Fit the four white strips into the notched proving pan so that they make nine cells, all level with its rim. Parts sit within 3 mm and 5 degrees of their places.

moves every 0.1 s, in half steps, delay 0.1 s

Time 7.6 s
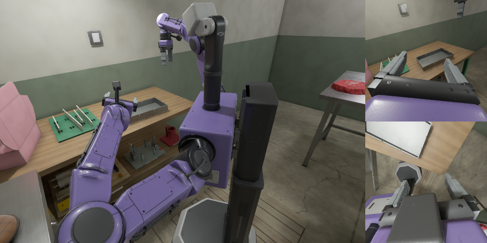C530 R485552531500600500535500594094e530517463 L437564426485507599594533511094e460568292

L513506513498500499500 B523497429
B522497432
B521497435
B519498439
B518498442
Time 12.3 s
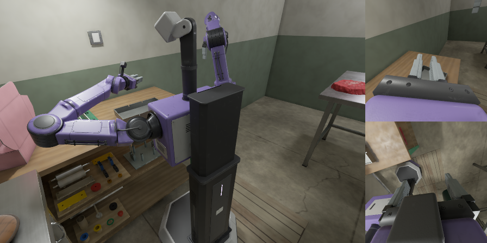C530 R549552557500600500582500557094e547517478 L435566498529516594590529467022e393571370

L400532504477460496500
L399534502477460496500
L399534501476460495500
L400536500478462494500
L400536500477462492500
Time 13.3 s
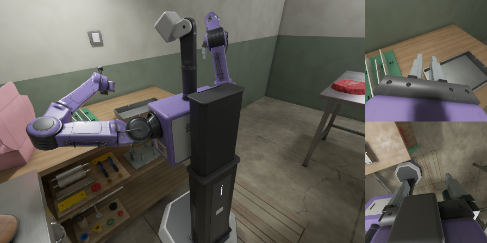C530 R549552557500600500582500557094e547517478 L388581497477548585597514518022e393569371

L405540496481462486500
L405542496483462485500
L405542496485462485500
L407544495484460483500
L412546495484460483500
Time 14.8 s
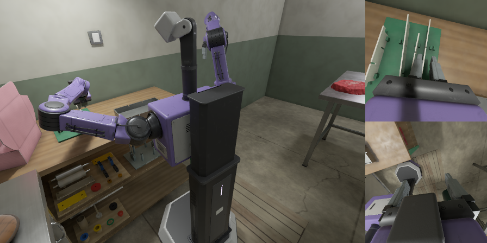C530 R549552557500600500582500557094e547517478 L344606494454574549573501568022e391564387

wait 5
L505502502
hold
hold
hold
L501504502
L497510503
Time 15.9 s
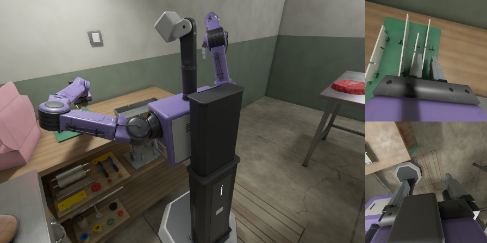C530 R549552557500600500582500557094e547517478 L344606494454574549574501568022e391564387

L494518507
L490524508502502499500
L490528508
L492532507
L496534506
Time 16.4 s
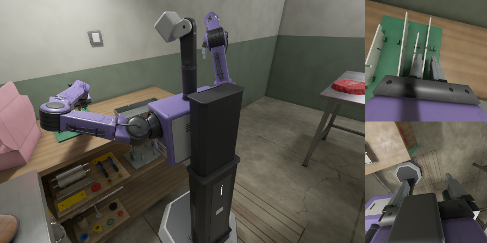C530 R549552557500600500582500557094e547517478 L342612495455574550574500567022e390565389

L500534504
L503532501
L503530501
L503524501
L503516501
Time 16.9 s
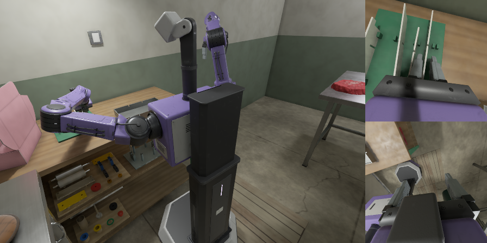C530 R549552557500600500582500557094e547517478 L341618496455574550574500567022e390567389

L503508501
hold
hold
L503502501499500498478
hold
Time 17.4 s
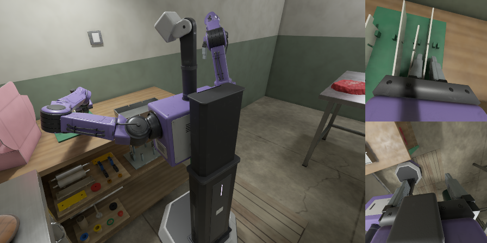C530 R549552557500600500582500557094e547517478 L341619495455574550574500567022e390568389

hold
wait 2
L503498501
L503494501
L503486501
L504478500
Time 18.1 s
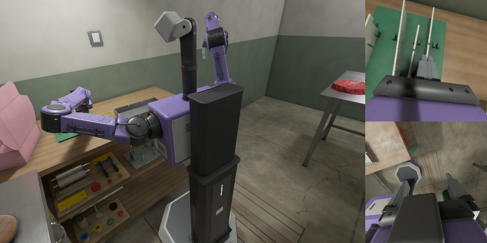C530 R549552557500600500582500557094e547518478 L341618496455575550574500567003e390567390

L504466500
L503456503
L503452501e500502489
L503450501
L503462501
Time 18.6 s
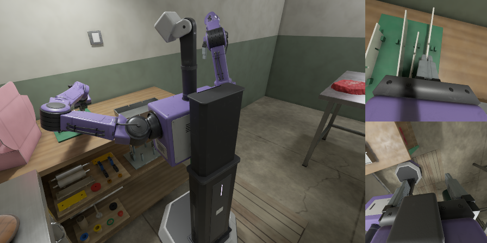C530 R549552557500600500582500557094e547517478 L341609495455575550574500567003e390565389

R503502501 L503474501
L503488503
L503494501
hold
hold
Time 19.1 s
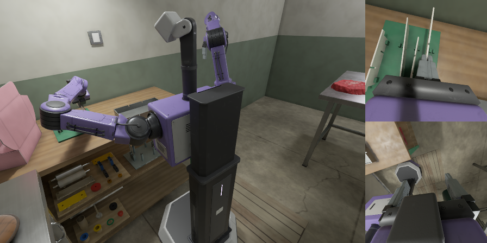C530 R549552557500600500582500557094e547517478 L341604496455574550574500567003e391564389

hold
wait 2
L510492503500504500500
L521480504500508500500
L542468509501520502500
L561464512501530502500
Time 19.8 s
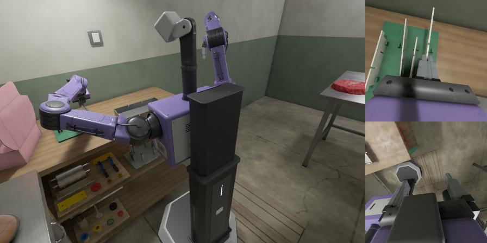C530 R549552557500600500582500557094e547517478 L346600496459574553579500561003e391563388

L577468514500538500500
L584474515499542498500
L589482516499544498500
L591486517500546500500
L593490516500546500500
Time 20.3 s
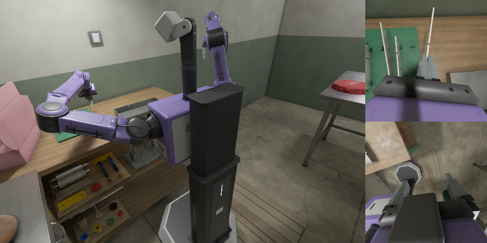C530 R549552557500600500582500557094e547517478 L363595499476574563594500535003e391564385

L594494513500548500500
L594496513500546500500
L594498513500546500500
L594500513499546498500
L594502513499546498500
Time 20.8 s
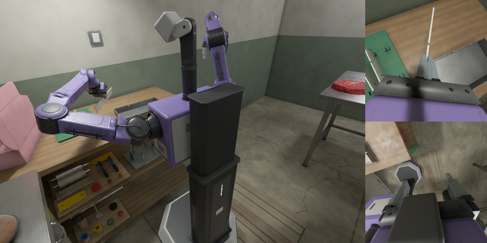C530 R549552557500600500582500557094e547517478 L384594502500574567600501499003e391564384

L593506511499546498500
L595506511500546500500
L593508510500546500500
L593508510500546500500
L593512510499546498500
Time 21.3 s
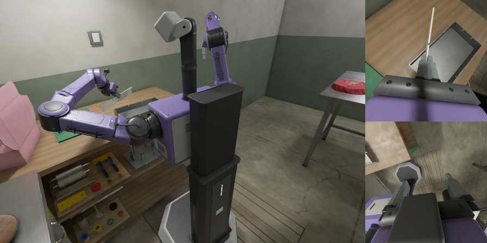C530 R549552556500600500582500557094e547517478 L405595504524574562593501463003e391564389

L593512510499546498500
L592516508501546497500
L589518507502546499500
L587526506500544500500
L582528505500542500500
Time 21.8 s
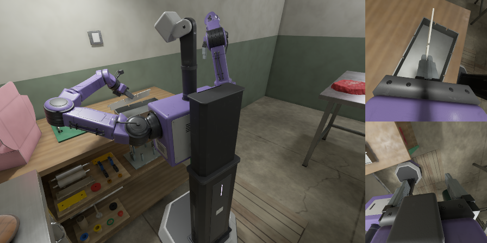C530 R549552556500600500582500557094e547517478 L425598506545574550574500433003e391564398

L571534505500534500500
L556538505500526500500
L536534505500514500500
L520524502
L510514503500502500500
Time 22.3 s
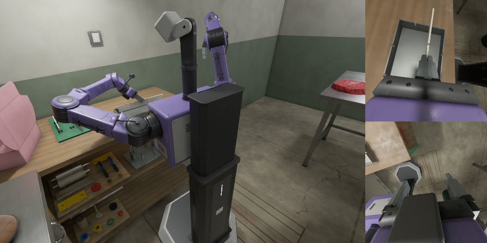C530 R549552557500600500582500557094e547517478 L437606506554574541560500420003e391566405

hold
hold
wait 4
L503504501
L502506499
L500512500
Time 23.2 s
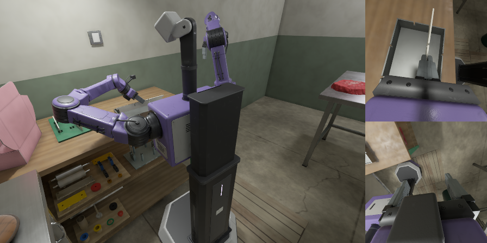C530 R549552557500600500582500557094e547517478 L437607506554574540560500420003e391566405

L500516500
L500520500497500499500
L500524500
L501528502
L503530501
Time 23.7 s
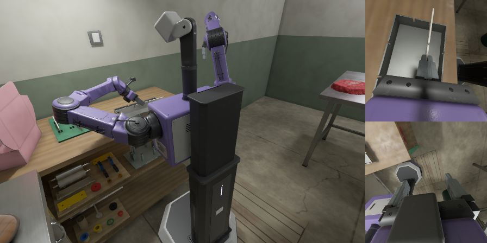C530 R549552557500600500582500557094e547517478 L437611506554574540560499420003e390568405

L503528501
L503526501
L501524502
L501522502
L501522502
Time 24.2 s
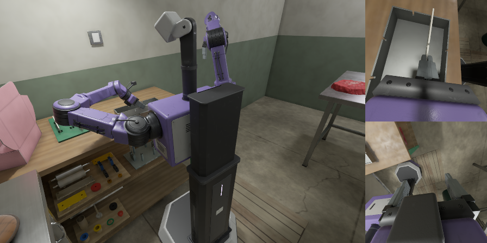C530 R549552557500600500582500557094e547517478 L437617506554574540560499420003e390570405

L503520501
L503516501
L503512501
hold
hold
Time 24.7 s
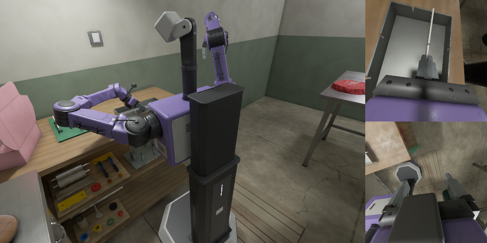C530 R549552556500600500582500557094e547517478 L437619506555574540560499420003e390571405

hold
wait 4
L501504502499500503516
hold
hold
L503502501
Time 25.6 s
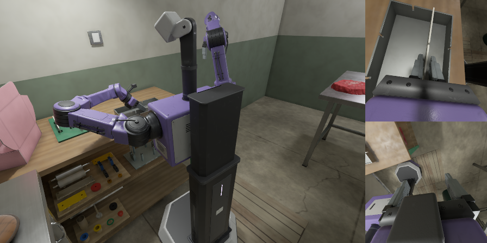C530 R549552557500600500582500557094e547517478 L437620506554574540560500420019e390571405

L503500501500500500500
L503498501
L503488501
L501474502
L494458500500496500504
L480448498500490500500
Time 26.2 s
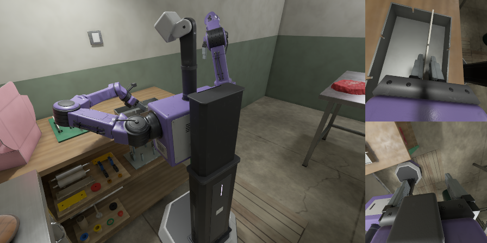C530 R549552557500600500582500557094e547517478 L436615506554574540560500420023e390569405

L461446494500480500500
L442454491500470500500
L427464491500462500500
L421474491500458500500
L416480491500458500500
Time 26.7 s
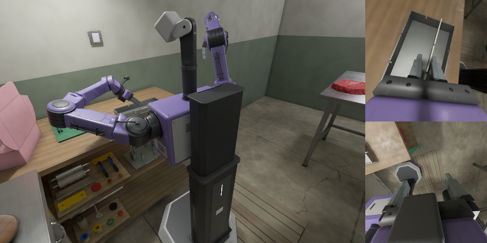C530 R549552556500600500582500557094e547517478 L425606504545574551575500434023e390567395

L416484489498456501500
L415486487498456501500
L415488487501456502500
L415490487501456502500
L413492488501456502500
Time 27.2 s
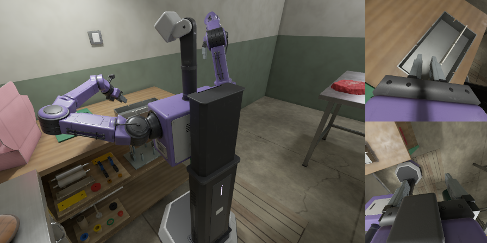C530 R549552556500600500582500557094e547517478 L402601501523574564594500467023e390568385

L412492486498454501500
L412494486498454501500
L411496484500456500500
L411498484501456502500
L411498483501456502500
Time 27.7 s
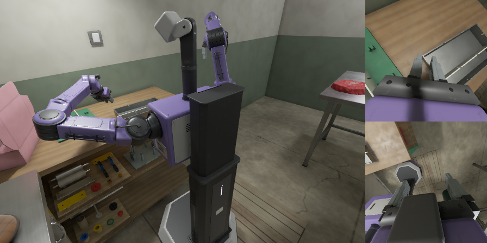C530 R549552557500600500582500557094e547517478 L384600497502574568600499498023e391569379

L413500484498456501500
L413500484498456501500
L413502482498454501500
L413504482501454502500
L413508482501454502500
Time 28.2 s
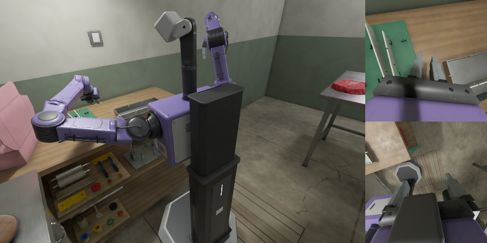C530 R549552557500600500582500557094e547517478 L361600492476574563593499537023e391569378

L414510481499456503500
L416514480499458503500
L423520482498464501500
L436526485500472500500
L452526489500482500500
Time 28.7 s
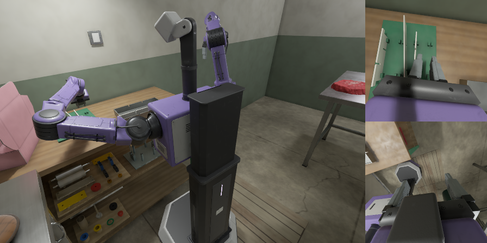C530 R549552557500600500582500557094e547517478 L342603488458574552578500563023e391568381

L472524494
L488514498
L498508501
hold
hold
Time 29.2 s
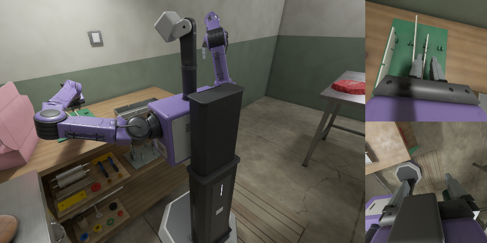C530 R549552557500600500582500557094e547517478 L338606487456574551575500566023e390569381

hold
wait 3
L501504502
L498508505501498502500
L495514509
L493520514
